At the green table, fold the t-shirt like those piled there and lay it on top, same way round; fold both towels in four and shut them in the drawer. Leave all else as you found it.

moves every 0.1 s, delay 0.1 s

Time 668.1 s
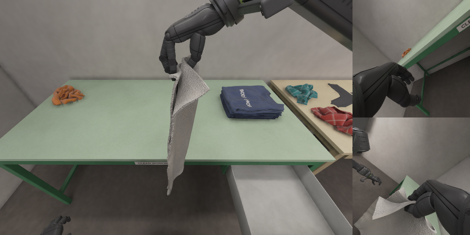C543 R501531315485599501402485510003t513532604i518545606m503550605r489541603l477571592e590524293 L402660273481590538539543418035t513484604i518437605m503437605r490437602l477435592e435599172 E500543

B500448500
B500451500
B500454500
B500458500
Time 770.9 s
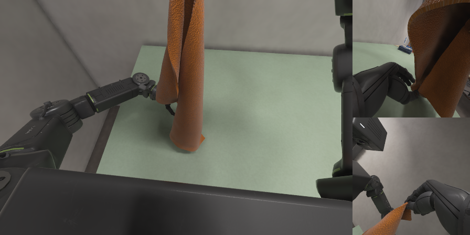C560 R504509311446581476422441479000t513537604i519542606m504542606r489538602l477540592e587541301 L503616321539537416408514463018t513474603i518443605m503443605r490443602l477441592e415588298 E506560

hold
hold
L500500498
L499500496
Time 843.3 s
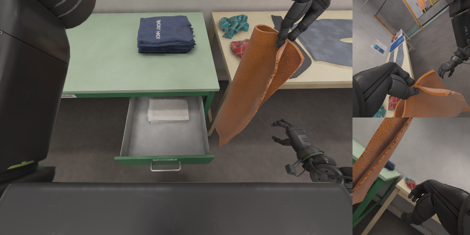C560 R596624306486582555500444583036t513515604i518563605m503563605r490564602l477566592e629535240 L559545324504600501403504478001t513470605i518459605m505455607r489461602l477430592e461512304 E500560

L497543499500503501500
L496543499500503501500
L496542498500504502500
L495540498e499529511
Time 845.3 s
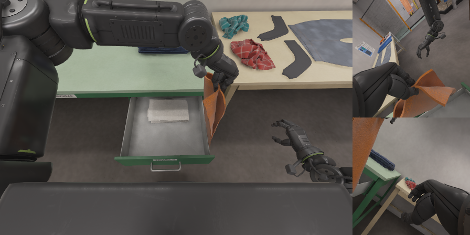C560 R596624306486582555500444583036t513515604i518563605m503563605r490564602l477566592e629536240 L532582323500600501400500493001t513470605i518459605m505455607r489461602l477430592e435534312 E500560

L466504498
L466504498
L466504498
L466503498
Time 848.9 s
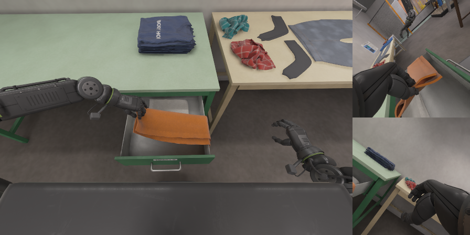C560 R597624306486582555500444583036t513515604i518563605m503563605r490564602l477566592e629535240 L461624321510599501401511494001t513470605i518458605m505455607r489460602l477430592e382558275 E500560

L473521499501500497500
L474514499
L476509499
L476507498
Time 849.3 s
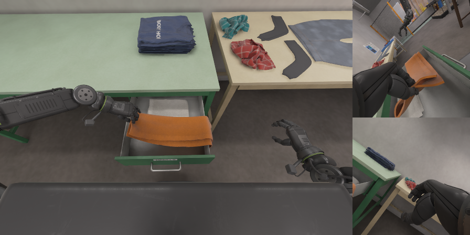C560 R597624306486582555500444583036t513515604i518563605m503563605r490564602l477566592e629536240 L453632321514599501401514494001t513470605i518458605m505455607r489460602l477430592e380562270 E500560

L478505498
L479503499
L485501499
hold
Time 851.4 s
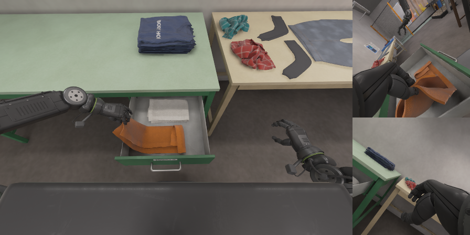C560 R597624306486582555500444583036t513515604i518563605m503563605r490564602l477566592e629536240 L444634321514599501401514494001t513470605i518458605m505455607r489461602l477430592e378562266 E500560

L513489499500500501500e502494507
L527479500500500502500
L538471500500500503500
L542469500500500503500
L543468500500500503500
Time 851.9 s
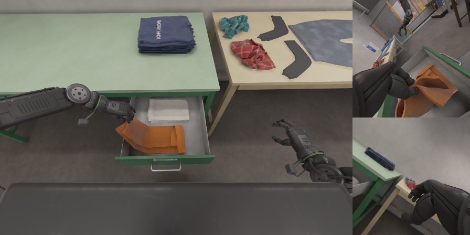C560 R597624306486582555500444583036t513515604i518563605m503563605r490564602l477566592e630536240 L450630321512599501401512494001t513470605i518458605m505455607r489461602l477430592e379560269 E500560

L542468500500500503500
L541468499500500503500
L539468499500500503500e515486527
L538469499
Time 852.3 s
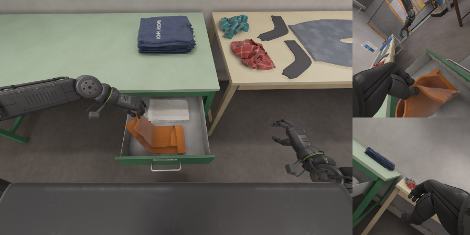C560 R597624306486582555500444583036t513515604i518563605m503563605r490564602l477566592e629536240 L463620321509600501401509494001t513470605i518458605m505455607r489461602l477430592e382557276 E500560

L537469499500500503500
L535470500
L534470500
L532471500500500501500
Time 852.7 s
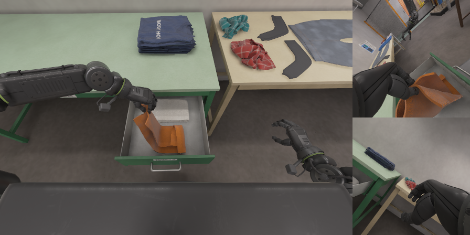C560 R597624306486582555500444583036t513515604i518563605m503563605r490564602l477566592e629535240 L475610321505600501400505494001t513470605i518458605m505455607r489461602l477430592e387553284 E500560

L532471499
L531472499500501501500
L531472499500501501500
L529472499e523481520
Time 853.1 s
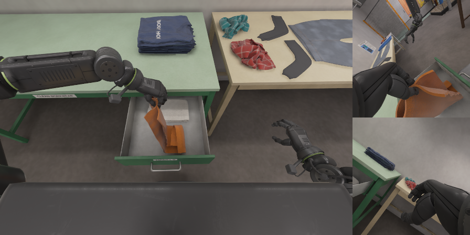C560 R597624306486582555500444583036t513515604i518563605m503563605r490564602l477566592e629535240 L485601322504600500400504494001t513470605i518458605m505455607r489461602l477430592e393549291 E500560

L528472499500500501500e524480519
L527472500500500501500e522481517
L527473499500500501500
L526473499500500501500
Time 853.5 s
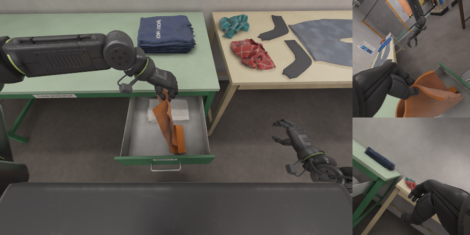C560 R597624306486582555500444583036t513515604i518563605m503563605r490564602l477566592e629535240 L494592322503600500400503494001t513470605i518458605m505455607r489461602l477430592e400543297 E500560

L525474499500500501500
L523474500500500501500
L521475499500500501500
L515481499
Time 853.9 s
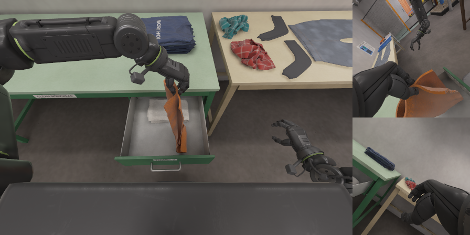C560 R596624306486582555500444583036t513515604i518563605m503563605r490564602l477566592e629536240 L502585322501600500400501494001t513470605i518458605m505455607r489461602l477430592e407539302 E500560

hold
hold
hold
hold
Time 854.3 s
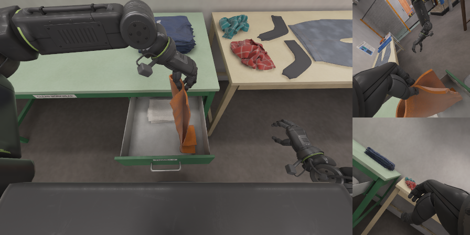C560 R596624306486582555500444583036t513515604i518563605m503563605r490564602l477566592e629536240 L506580322501600500400501494001t513470605i518458605m505455607r489461602l477430592e411536304 E500560

hold
hold
hold
hold
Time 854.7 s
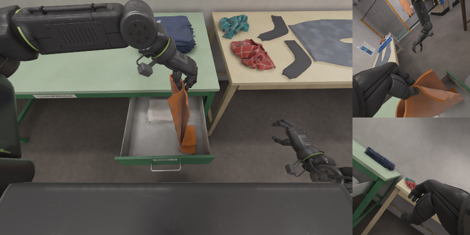C560 R596624306486582555500444583036t513515604i518563605m503563605r490564602l477566592e629536240 L506580322501600500400501494001t513470605i518458605m505455607r489461602l477430592e411536304 E500560

L499499499500500501500
hold
hold
hold
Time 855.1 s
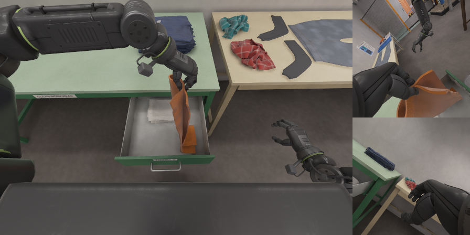C560 R596624306486582555500444583036t513515604i518563605m503563605r490564602l477566592e629536240 L506580322500600500400500494001t513470605i518458605m505455607r489461602l477430592e411536304 E500560

hold
hold
hold
hold
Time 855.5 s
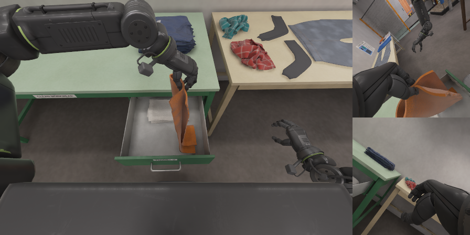C560 R596624306486582555500444583036t513515604i518563605m503563605r490564602l477566592e629536240 L506580322500600500400500494001t513470605i518458605m505455607r489461602l477430592e411536304 E500560

hold
hold
hold
hold
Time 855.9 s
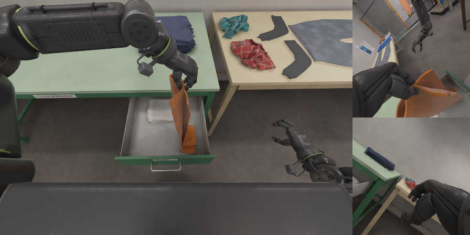C560 R596624306486582555500444583036t513515604i518563605m503563605r490564602l477566592e629536240 L506580322500600500400500494001t513470605i518458605m505455607r489461602l477430592e411536304 E500560

hold
L492508499500500499500
L486516499
L480522498501500498500
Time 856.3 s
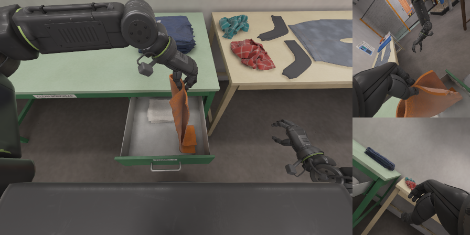C560 R596624306486582555500444583036t513515604i518563605m503563605r490564602l477566592e629536240 L506581322500600500400500494001t513470605i518458605m505455607r489461602l477430592e411536304 E500560

L478525498
L478525498500500498500
L478525498e482514489
L477525498500500498500e481512487
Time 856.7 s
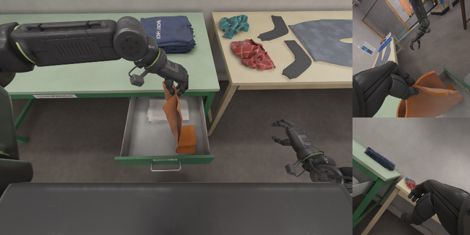C560 R596624306486582555500444583036t513515604i518563605m503563605r490564602l477566592e629536240 L500588322502600501400502494001t513470605i518458605m505455607r489461602l477430592e405541301 E500560

L477524499e481514487
L476524498e480514485
L476523498500500499500e481514485
L475524498500500498500e482514484
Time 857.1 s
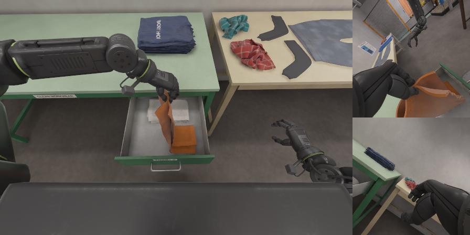C560 R597624306486582555500444583036t513515604i518563605m503563605r490564602l477566592e629536240 L493596322504600501400504494001t513470605i518458605m505455607r489461602l477430592e399546297 E500560

L475523499
L475522499
L475522498500500499500
L475523498500500499500
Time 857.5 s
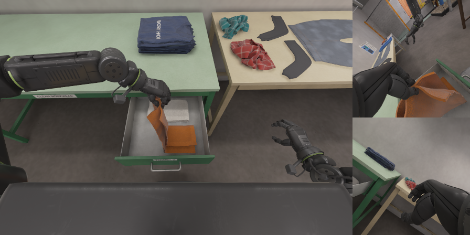C560 R597624306486582555500444583036t513515604i518563605m503563605r490564602l477566592e629536240 L486603322506600500400506494001t513470605i518458605m505455607r489461602l477430592e394550292 E500560

L475523498
L474524498500500499500
L473525499
L472525499501500499500
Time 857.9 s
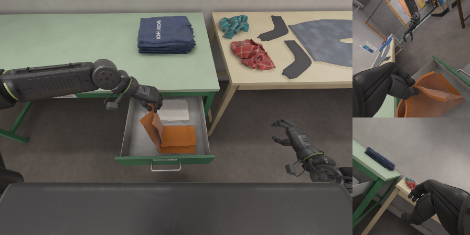C560 R597624306486582555500444583036t513515604i518563605m503563605r490564602l477566592e629536240 L478611321507600500400507494001t513470605i518458605m505455607r489461602l477430592e389554286 E500560

L472525498
L472524498500500499500
L472523498500500499500
L472520499
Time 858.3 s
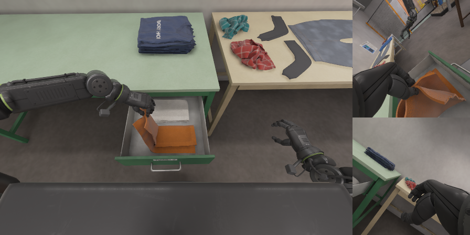C560 R597624306486582555500444583036t513515604i518563605m503563605r490564602l477566592e629536240 L470619321508600501401508494001t513470605i518458605m505455607r489461602l477430592e385557280 E500560

L472517499500500499500
L472513499
L473509498500500499500
L474505498
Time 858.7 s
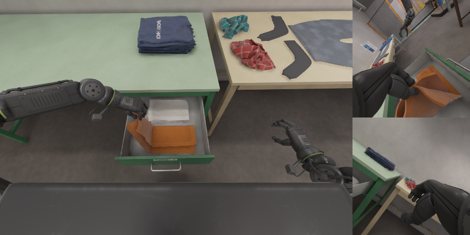C560 R597624306486582555500444583036t513515604i518563605m503563605r490564602l477566592e629536240 L461625321510600501401510494001t513470605i518458605m505455607r489461602l477430592e382560275 E500560

L475502499
L475501499
L475500499
L475499499e493495487
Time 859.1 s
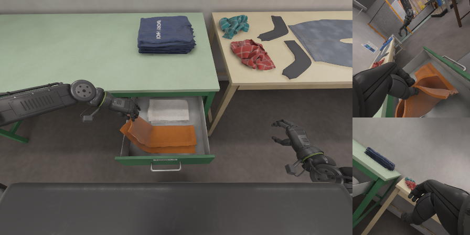C560 R597624306486582555500444583036t513515604i518563605m503563605r490564602l477566592e629536240 L453626321510599501401510494001t513470605i518458605m505455607r489461602l477430592e379560270 E500560

L475499499e494494489
L475499498
L476498499
L476498498
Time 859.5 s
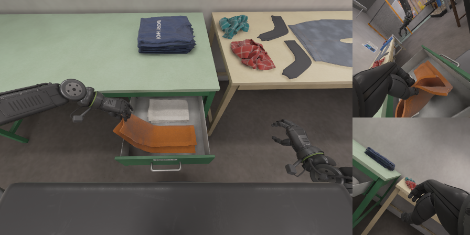C560 R597624306486582555500444583036t513515604i518563605m503563605r490564602l477566592e629536240 L446626321510599501401510494001t513470605i518458605m505455607r489461602l477430592e377558266 E500560

L477498498
L477498499
L478498499
L484498499
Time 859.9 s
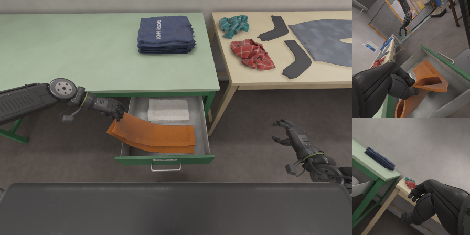C560 R597624306486582555500444583036t513515604i518563605m503563605r490564602l477566592e629536240 L438625320510599501401510494001t513470605i518458605m505455607r489461602l477430592e376557262 E500560

hold
hold
hold
hold
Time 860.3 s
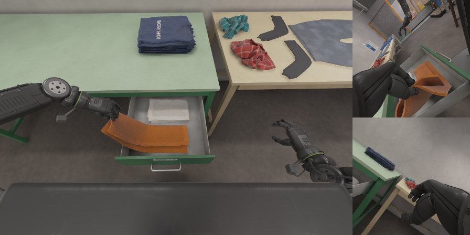C560 R597624306486582555500444583036t513515604i518563605m503563605r490564602l477566592e630536240 L435625320510599501401510494001t513470605i518458605m505455607r489461602l477430592e375556261 E500560

hold
hold
hold
hold
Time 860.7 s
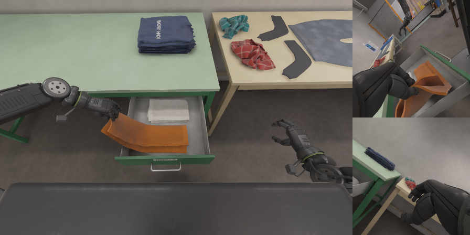C560 R597624306486582555500444583036t513515604i518563605m503563605r490564602l477566592e629536240 L434625320510599501401510494001t513470605i518458605m505455607r489461602l477430592e375556261 E500560

hold
L508504500500500502500
L517508500500500504500
L524511500500501507500
L527512499500500508500
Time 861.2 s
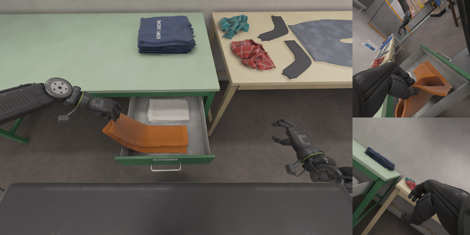C560 R597624306486582555500444583036t513515604i518563605m503563605r490564602l477566592e630536240 L436626321509600500401509494001t513470605i518458605m505455607r489461602l477430592e376557262 E500560

L529513500500500508500
L529513499500500508500e511503524
L529514499500500508500
L529514499500500508500
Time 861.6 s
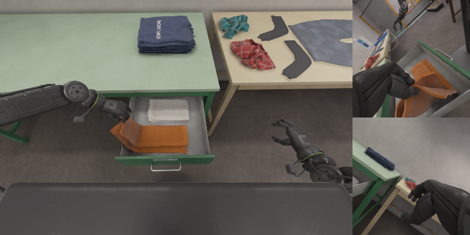C560 R597624306486582555500444583036t513515604i518563605m503563605r490564602l477566592e629536240 L445630321500600500400500494001t513470605i518458605m505455607r489461602l477430592e379559269 E500560

L530514500500500508500
L530514500500500509500
L531514500500500509500
L531514500500500509500
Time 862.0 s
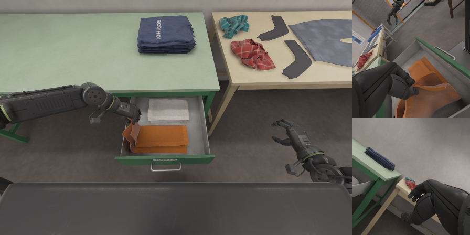C560 R597624306486582555500444583036t513515604i518563605m503563605r490564602l477566592e629535240 L454635321491600499401491494001t513470605i518458605m505455607r489461602l477430592e384560277 E500560

L531514500500500509500
L531515499500501509500
L531515499500501510500e530506531
L530515500500500510500e532506530
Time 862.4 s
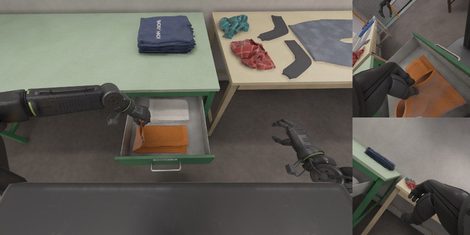C560 R597624306486582555500444583036t513515604i518563605m503563605r490564602l477566592e629535240 L463640321481598498402481494001t513470605i518458605m505455607r489461602l477430592e391563287 E500560

L530516500500500510500e534506529
L530517500500500509500
L529518499500500509500
L529518499500500509500
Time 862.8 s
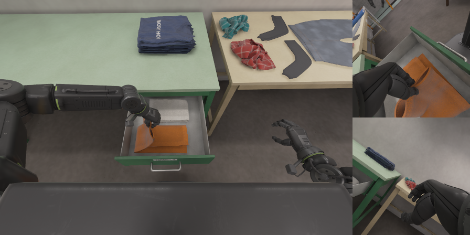C560 R597624306486582555500444583036t513515604i518563605m503563605r490564602l477566592e629535240 L472645321471596498405471494001t513470605i518459605m505455607r489461602l477430592e401565296 E500560

L529519499500500509500
L528521500500500509500
L528522500500500509500
L528522499500500509500
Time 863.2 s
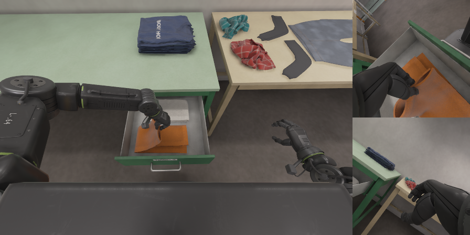C560 R596624306486582555500444583036t513515604i518563605m503563605r490564602l477566592e629535240 L481651322461592497408461495000t513470605i518459605m505455607r489461602l477430592e413569302 E500560

L527522499500500509500
L526522499500500508500
L525522500500500508500
L524521500500500508500
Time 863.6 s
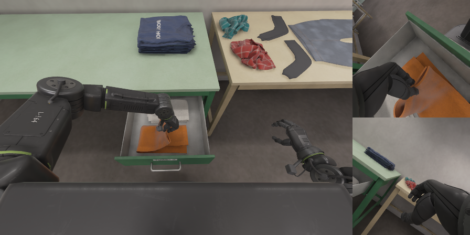C560 R596624306486582555500444583036t513515604i518563605m503563605r490564602l477566592e629535240 L489658322452588497412452495000t513470605i518459605m505455606r489461602l477430592e426574306 E500560

L523520499500500508500
L522519499501501507500
L521518499501501506500
L520518500501501505500
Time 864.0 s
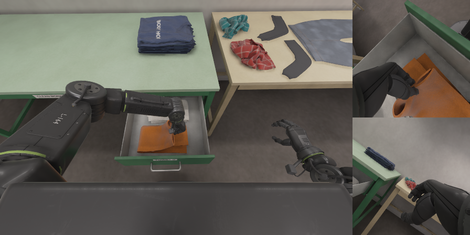C560 R596624306486582555500444583036t513515604i518563605m503563605r490564602l477566592e629535240 L496665322445583496417444495000t513470605i518459605m505455606r489461602l477430592e439579307 E500560

L519517499500500505500
L518517499500500505500
L517516499500500505500
L516515500500500505500
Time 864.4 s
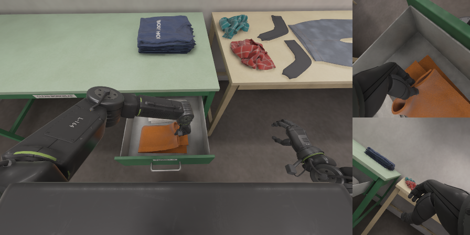C560 R596624306486582555500444583036t513515604i518563605m503563605r490564602l477566592e629535240 L502671322440580496420440495000t513470605i518459605m505455606r489461602l477430592e449583305 E500560

L512511499
hold
hold
hold
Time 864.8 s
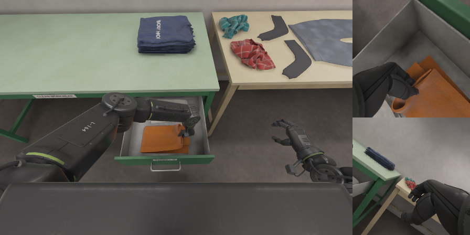C560 R596624306486582555500444583036t513515604i518563605m503563605r490564602l477566592e629535240 L507675322436577496423436496000t513470605i518459605m505455606r489461602l477430592e457586303 E500560

hold
hold
hold
L500495499
L502492498500500499500e496501500
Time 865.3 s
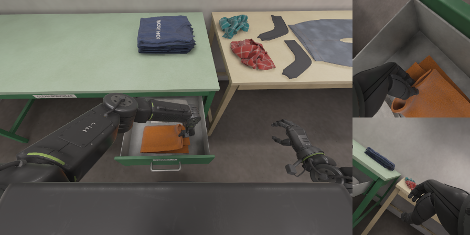C560 R596624306486582555500444583036t513515604i518563605m503563605r490564602l477566592e629535240 L507675322436577496423436496000t513470605i518459605m505455606r489461602l477430592e458587303 E500560

L503490498e495502499
L504491497500500498500e495504498
L504492497
L505495497500500498500
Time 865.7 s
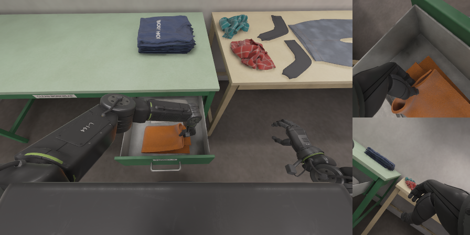C560 R596624306486582555500444583036t513515604i518563605m503563605r490564602l477566592e629535240 L508672322437578496422437496000t513470605i518459605m505455606r489461602l477430592e456587303 E500560

L506497498
L506499498e504505496
L507502498e506508494
L508504498e508510492
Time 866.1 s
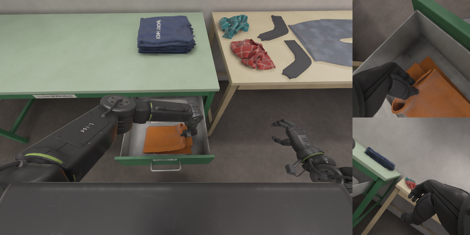C560 R596624306486582555500444583036t513515604i518563605m503563605r490564602l477566592e629536240 L510672321438579496421438496000t513470605i518459605m505455606r489461602l477430592e456588303 E500560

L508506497e510511491
L508507498501500500500e511510491
L505506498
hold
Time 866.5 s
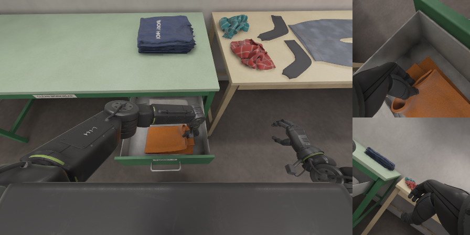C560 R596624306486582555500444583036t513515604i518563605m503563605r490564602l477566592e629535240 L513674321438579496421438495000t513470605i518459605m505455606r489461602l477430592e459591300 E500560

hold
L500500499
hold
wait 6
L496492500500500498500e491501501
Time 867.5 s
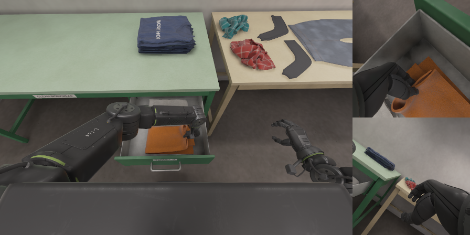C560 R596624306486582555500444583036t513515604i518563605m503563605r490564602l477566592e629535240 L513674321439579497421438495000t513470605i518459605m505455606r489461602l477430592e460592299 E500560

L493484500500500497500
L489477500500500496500
L486474501500500496500
L484473500500500495500
